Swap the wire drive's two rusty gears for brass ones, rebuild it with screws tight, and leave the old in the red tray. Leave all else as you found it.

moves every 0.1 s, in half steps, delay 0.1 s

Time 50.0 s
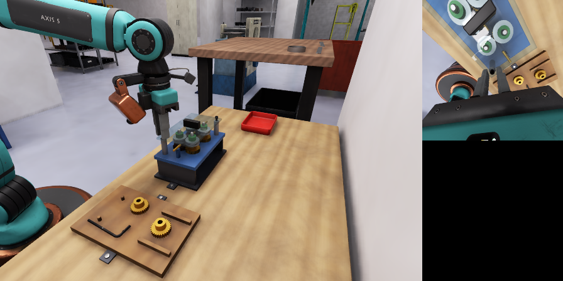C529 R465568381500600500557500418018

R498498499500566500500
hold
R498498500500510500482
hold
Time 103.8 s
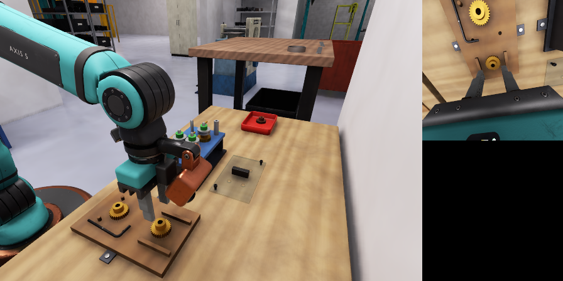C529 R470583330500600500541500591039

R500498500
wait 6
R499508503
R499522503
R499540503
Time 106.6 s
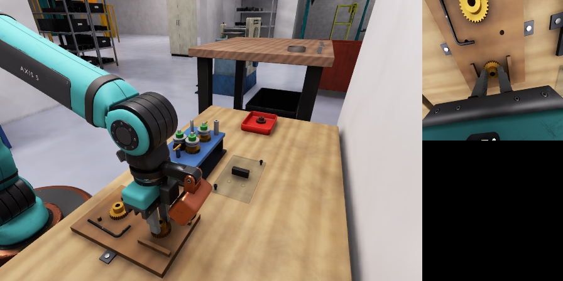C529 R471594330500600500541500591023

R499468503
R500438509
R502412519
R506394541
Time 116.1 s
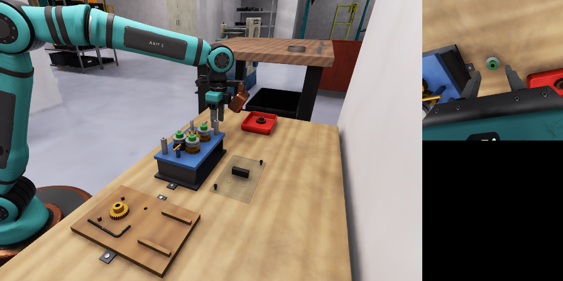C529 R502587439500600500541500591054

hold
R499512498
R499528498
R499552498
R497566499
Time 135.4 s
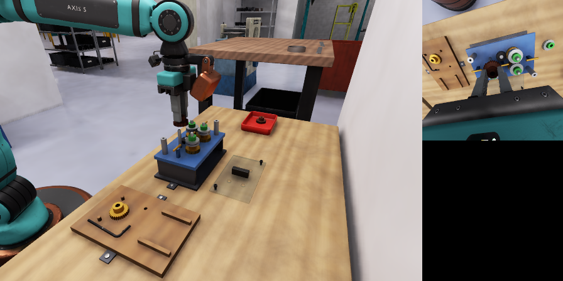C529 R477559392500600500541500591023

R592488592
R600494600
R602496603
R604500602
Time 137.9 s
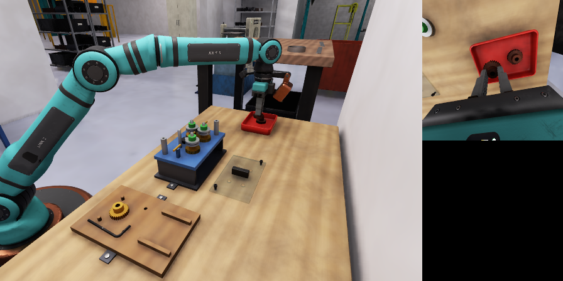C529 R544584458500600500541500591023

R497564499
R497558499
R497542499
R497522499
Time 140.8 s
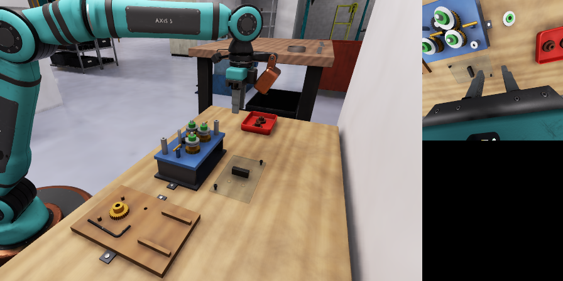C529 R516561408500600500541500591039

R419496365
R419496365
R419496365
R421496365
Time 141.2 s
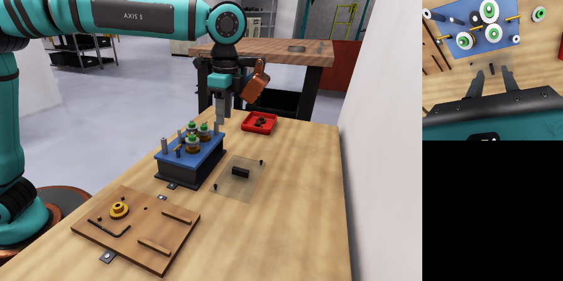C529 R504561388500600500541500591039

R421498365
R421504365
R420514367
R422528371
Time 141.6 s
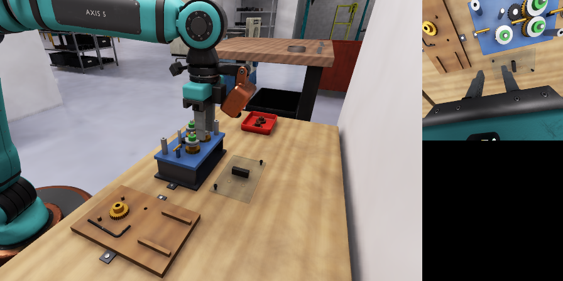C529 R492561367500600501541499591039

R426544376
R428564381
R434576389
R438584398
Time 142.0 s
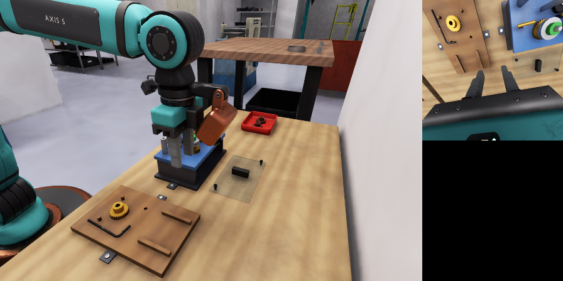C529 R481567347500600501541499591039

R449580416
R459564435
R472542458
hold
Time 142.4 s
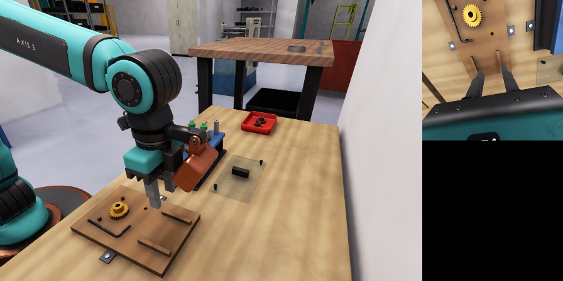C529 R472581332500600501541500591039

hold
hold
hold
hold
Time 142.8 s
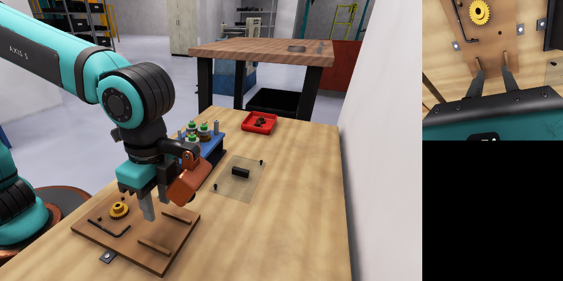C529 R470582330500600500541500591039

hold
hold
R499498503
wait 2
R486498508
R469498514
R436496529
R406496540
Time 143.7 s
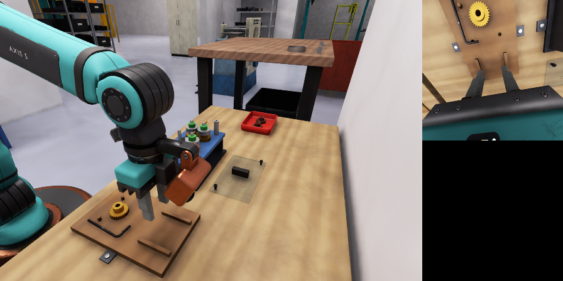C529 R469583331500600500541500591039

R384496550
R379496553
R397498544
R423498533
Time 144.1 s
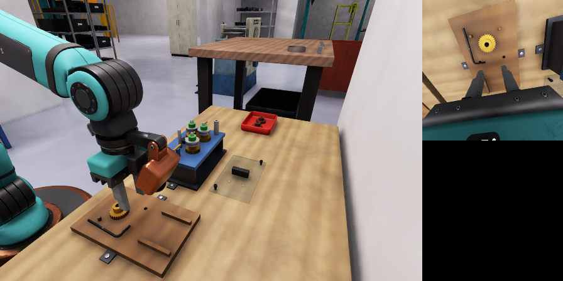C529 R452582339500600500541500591039

R454498521
hold
hold
hold
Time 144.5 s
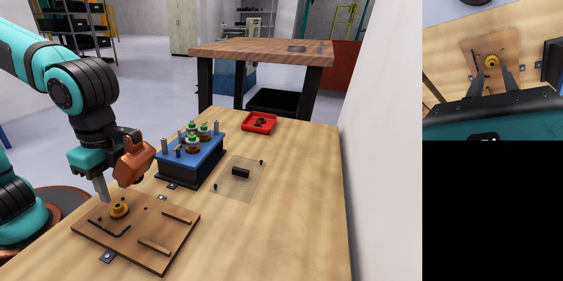C529 R445582342500600500541500591039

hold
R498510501
R498522501
R498542501
R498552501
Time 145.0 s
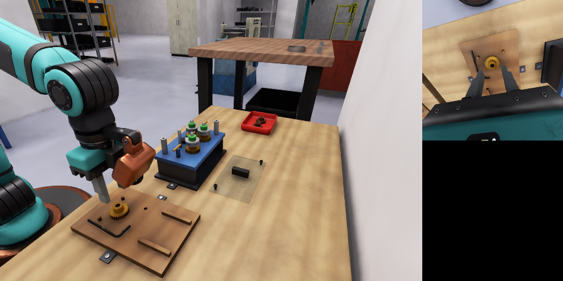C529 R444584342500600500541500591039

R498554501
R498544501
R498528501
hold
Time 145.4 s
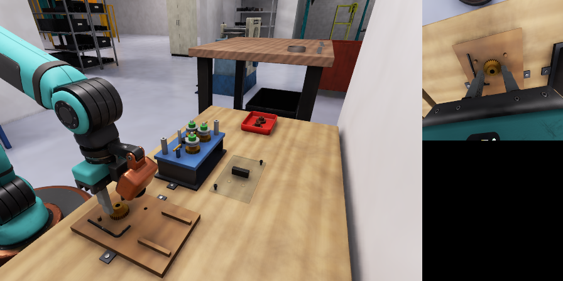C529 R444592342500600500541500591039

R498504501
hold
R500498500499500498495
hold
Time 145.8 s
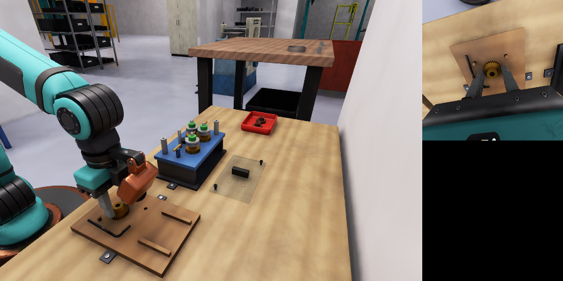C529 R444594342500600500541500591039

R498498501500500500495
hold
R498498501500500500495
hold
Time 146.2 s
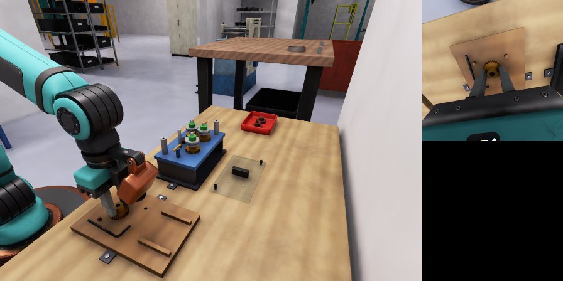C529 R444594342500600500541500591029

R498498501500500500495
hold
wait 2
R498484501500500500495
R499466503
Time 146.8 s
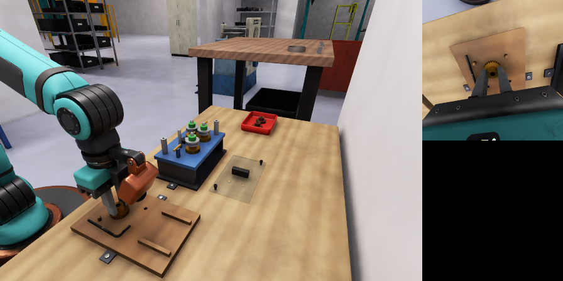C529 R444594342500600500541500591022

R503436507
R508410518
R521392537
R535384557
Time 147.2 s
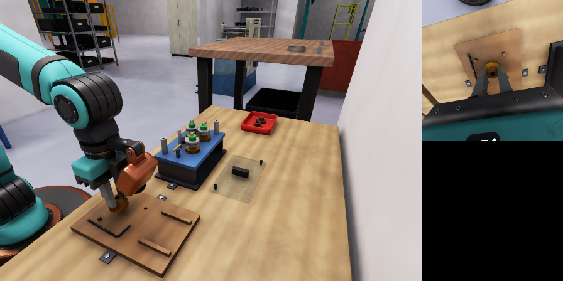C529 R445585343500600500541500591022

R545386574
R551390584
R556402593
R561414602
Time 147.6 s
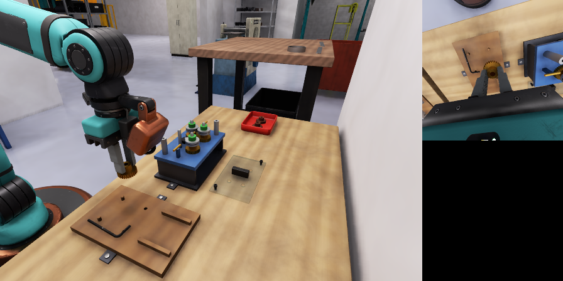C529 R452568354500600500541500591022

R566432611
R571450617
R573468623
R575486622
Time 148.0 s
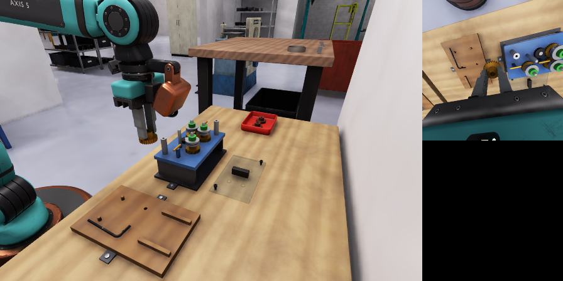C529 R461558368500600500541501591022

R567504610
R555518592
R536528560
R518532534
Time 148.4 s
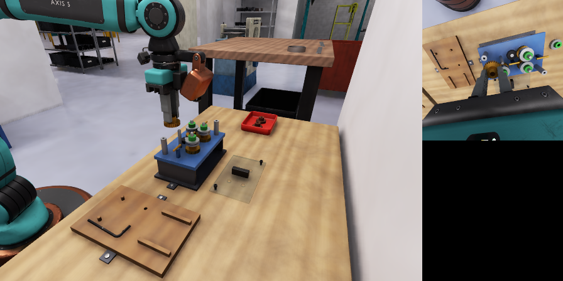C529 R472558386500600499541501591022

R506524513
R499514503
hold
hold
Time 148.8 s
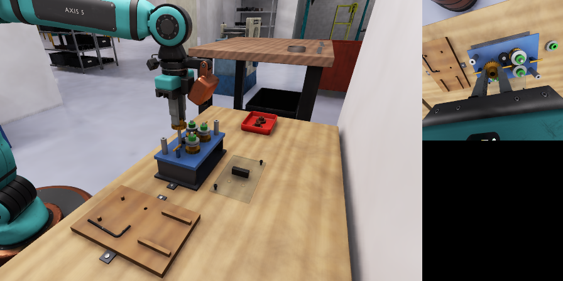C529 R474562390500600500541500591022

hold
R497496499
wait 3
R497496497
hold
hold
R497498499
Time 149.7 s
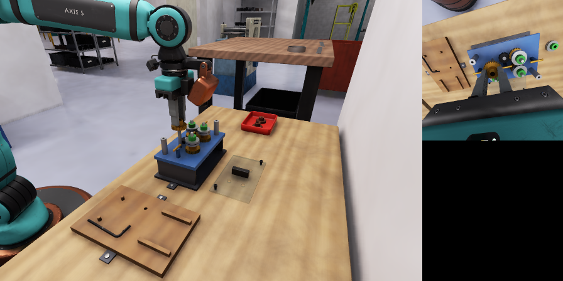C529 R474562390500600500541500591022

R497504499
R497508499
R497512499
R497512499
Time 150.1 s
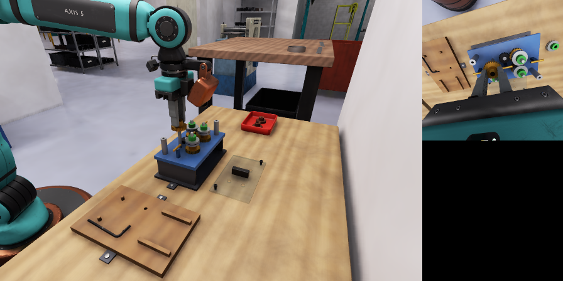C529 R474563390500600500541500591022

R497512499
R497512499
R497514499
R499514498
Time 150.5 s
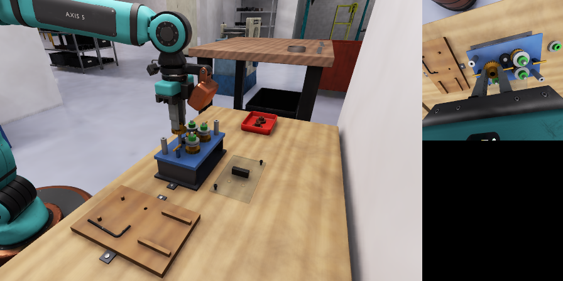C529 R474566390500600500541500591022

R499514498
R497512499
R497512499
R497512499
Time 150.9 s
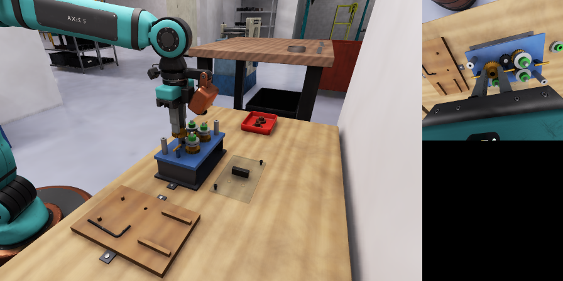C529 R474569390500600500541500591022

R497514499
R497514499
R497514499
R497512499
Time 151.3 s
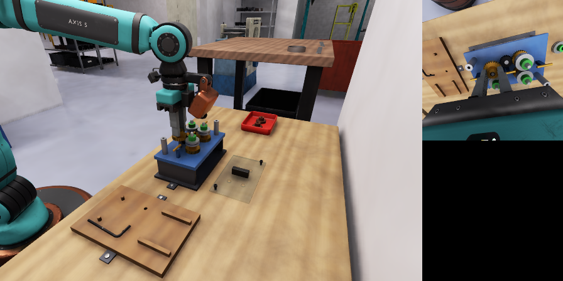C529 R474571390500600500541500591022

R497512499
R497512499
R497514499
R497514499
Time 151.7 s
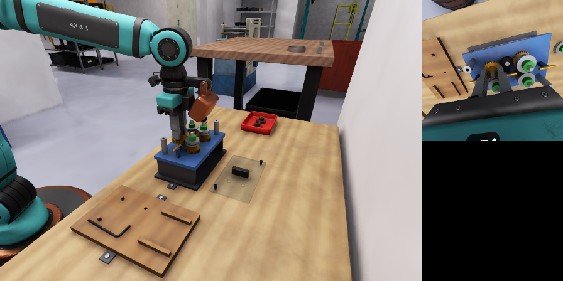C529 R474573390500600500541500591022

R497514499
R497512499
R499512498
R499512498
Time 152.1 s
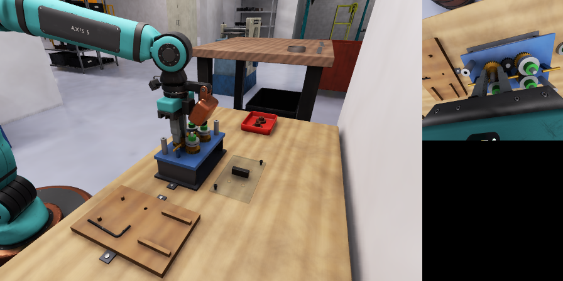C529 R474576390500600500541500591022

R497512499
R497510499
hold
hold
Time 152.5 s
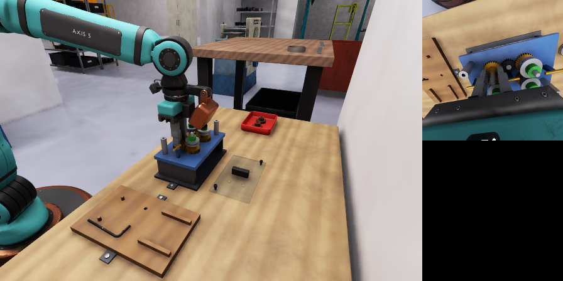C529 R474578390500600500541500591022

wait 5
R499500498
hold
hold
R497496499
hold
hold
hold
R497498499500500500514
hold
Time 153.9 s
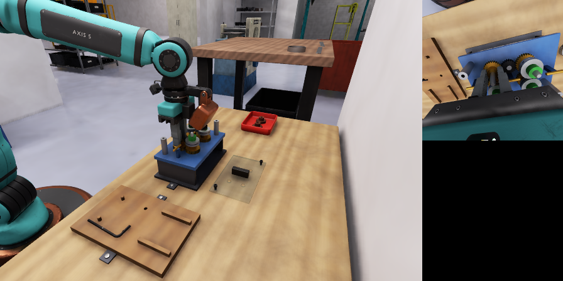C529 R474579390500600500541500591024

hold
hold
R498496501
R498484501
R500470500
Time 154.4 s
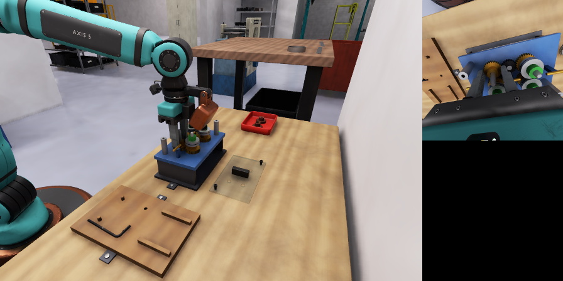C529 R474579390500600500541500591036

R499452498
R497436499
R497428499
R500426504
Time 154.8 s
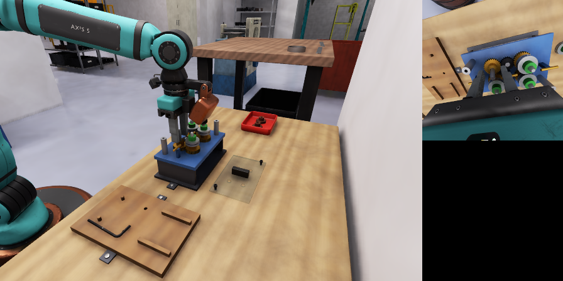C529 R475573390500600500541500591036

R513436523
R526448548500500500518
R543466579
R557480606
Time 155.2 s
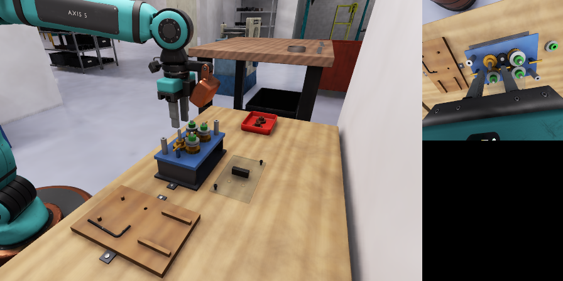C529 R477562393500600500541500591054

R567490623
R572494630
R574496633
R573500632
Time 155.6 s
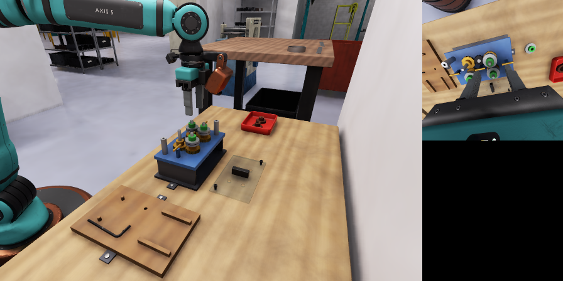C529 R486561409500600500541501591054

R570508631
R566522622
R554550599
R539582572
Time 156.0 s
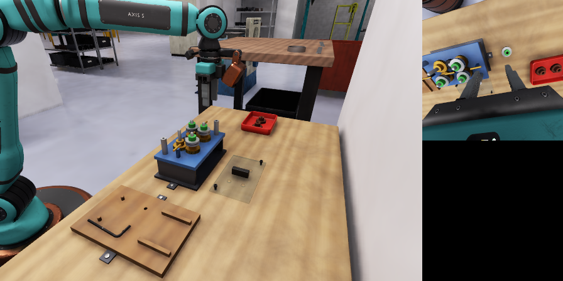C529 R498563432500600499541501591054

R522608543
R510620522
R501604508
R498578501
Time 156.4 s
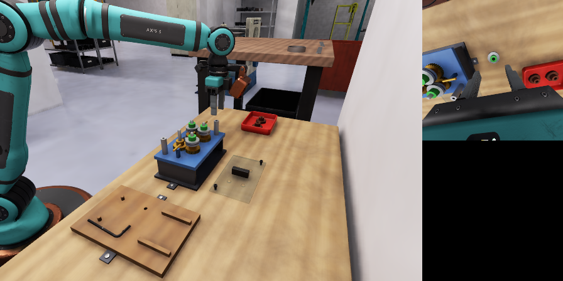C529 R502579439499600500541501591054

R497546499501500497500
hold
hold
hold
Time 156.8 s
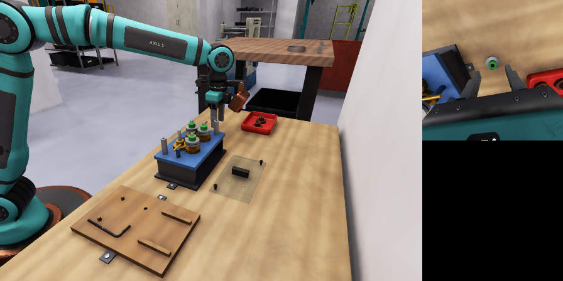C529 R502587439500600500541500591054

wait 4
R497494499
hold
hold
hold
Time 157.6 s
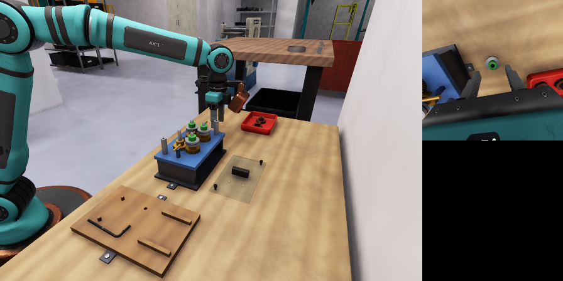C529 R502587439500600500541500591054

hold
R499512498
R499528498
R499552498
R497566499
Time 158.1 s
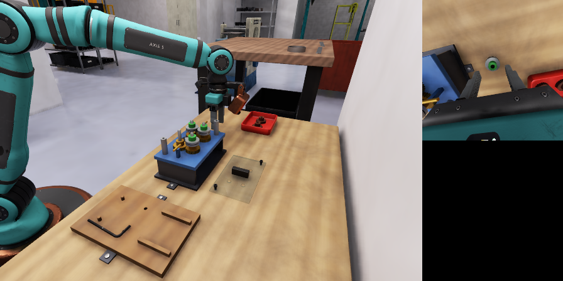C529 R503589439500600500541500591054

R497564499
R497554499
R497532499
R497516499
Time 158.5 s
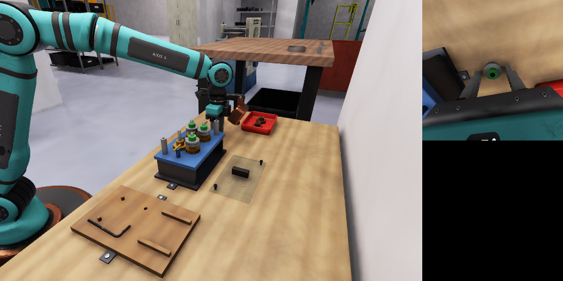C529 R503599439500600500541500591054

hold
hold
hold
R497496499500500500495
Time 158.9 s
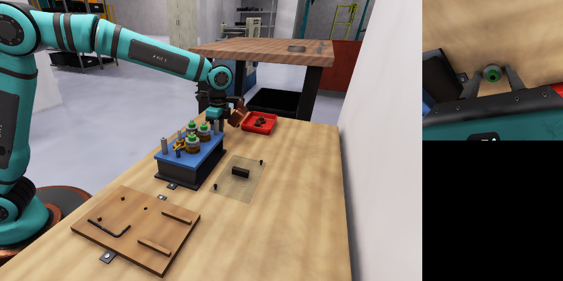C529 R503601439500600500541500591054

hold
R497496499500500500495
hold
R499496498500500500495
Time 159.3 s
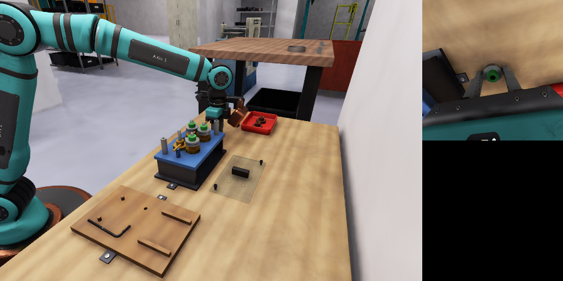C529 R502601439500600500541500591044

hold
R499496498500500500495
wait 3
R497486499
R497472499
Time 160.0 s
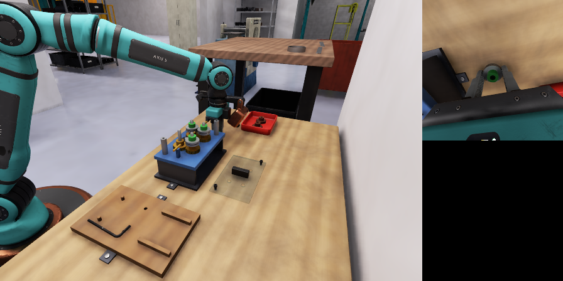C529 R503601439500600500541500591039

R497446499
R497418499
R498388501
R497366499
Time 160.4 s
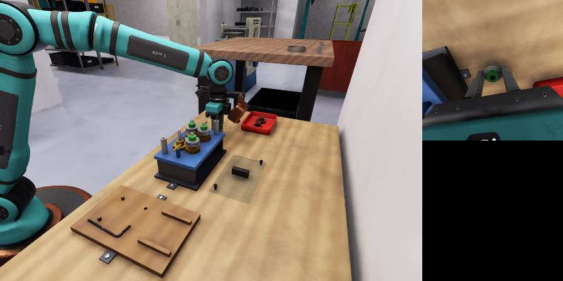C529 R503593439500600500541500591039

R497354497
R493354490
R484372474
R473394455
